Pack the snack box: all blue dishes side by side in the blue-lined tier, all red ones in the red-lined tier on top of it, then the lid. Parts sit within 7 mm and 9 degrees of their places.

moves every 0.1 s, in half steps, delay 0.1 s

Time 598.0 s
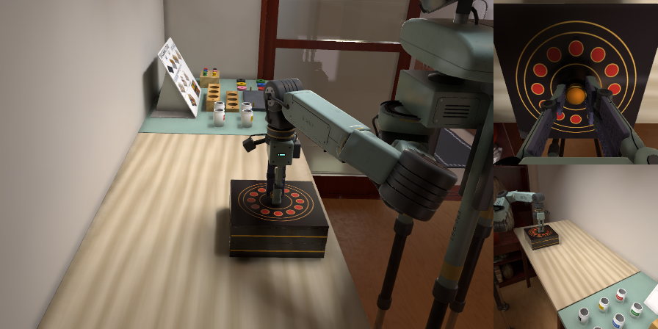C525 R523625482501600499497501600028e573578409

R500498500500500500500
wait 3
R500500500500500500520
hold
hold
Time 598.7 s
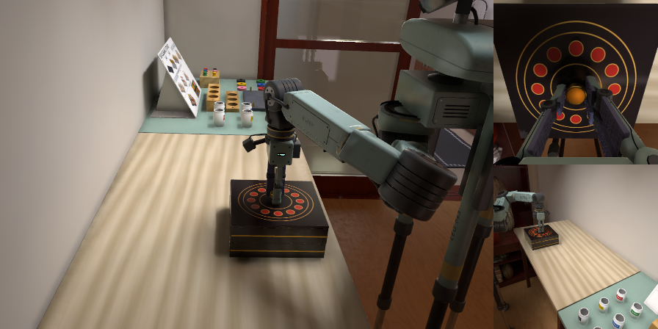C525 R523625482501600499497501600030e573578409

hold
hold
hold
R500494500
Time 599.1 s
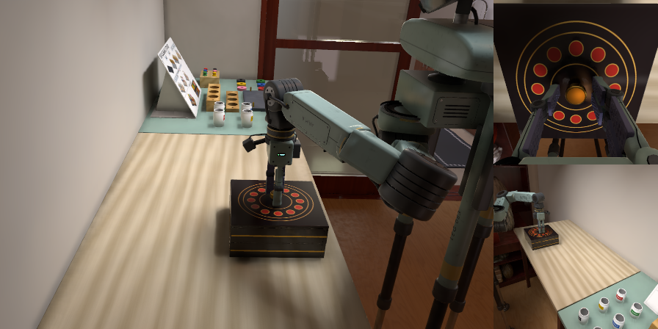C525 R523625482501600499497501600048e573578409

R499480502
R499458502
R500426500
R500406500
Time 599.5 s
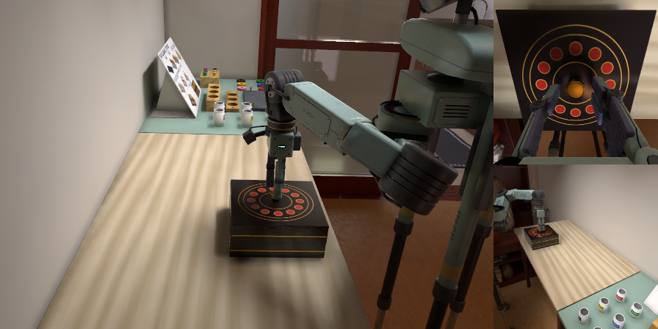C525 R523616483500600500497500600048e573573410

R500398500
R500414500498500499500
R500454500
hold
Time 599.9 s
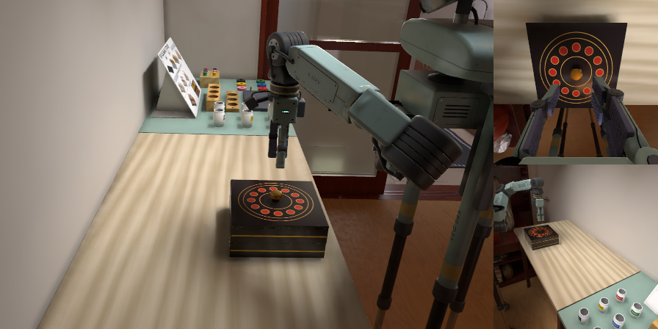C525 R523599483500600499497501600048e573565413

hold
hold
hold
hold
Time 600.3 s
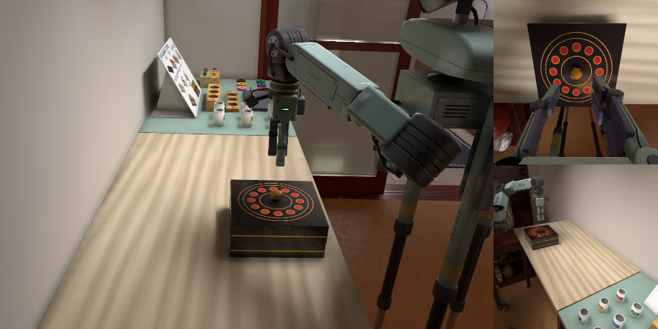C525 R523599483501600499497501600048e573565413

hold
hold
hold
hold
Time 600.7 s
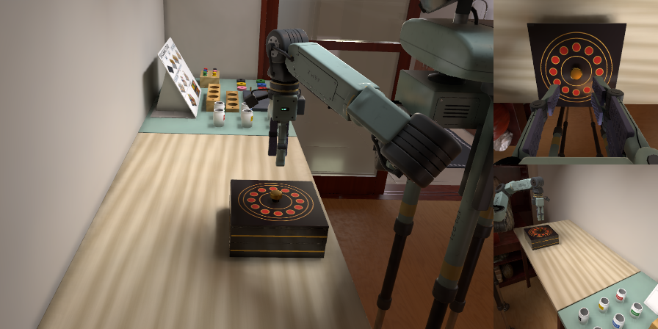C525 R523599483501600499497501600048e573565413

hold
hold
hold
hold
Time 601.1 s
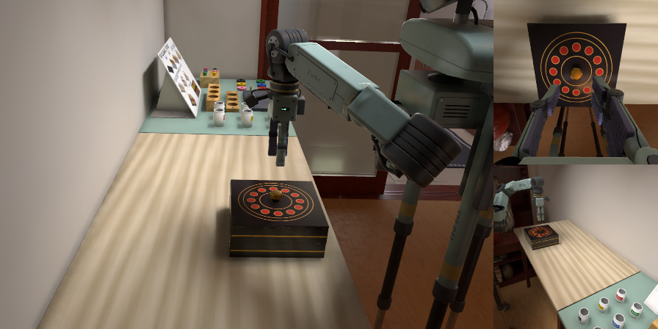C525 R523599483501600499497501600048e573565413

done
